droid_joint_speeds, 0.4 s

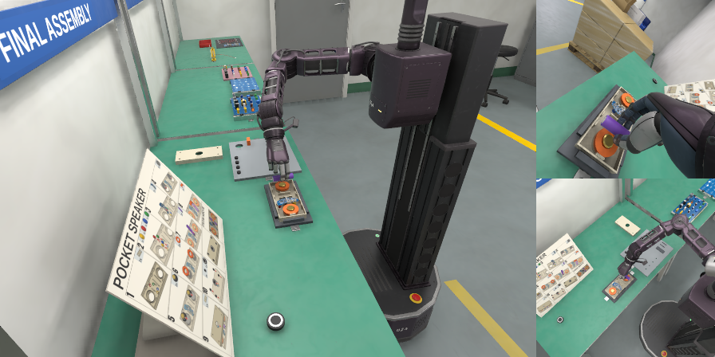R joints 91 20 -107 95 105 -39 -25, 447 91 62, 0 0 -100, -2 100 0, 13, tips 13 26 104, 20 51 105, 6 52 105, -8 34 48, -18 34 43. Torso joints 618. Base. Camera 590 924 624, -10 -82 -56, -99 15 -5

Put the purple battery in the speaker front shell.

[-0.11, -0.21, 0.00, -0.20, -0.07, 0.04, 0.03, 1.00, 0.000, 0.000, 0.000, 0.000, 0.000, 0.000, 0.000, 0.000, 0.000, 0.000, 0.000, 0.000, 0.000, 0.000, 0.000, 0.000, 0.000, 0.000, 0.000]
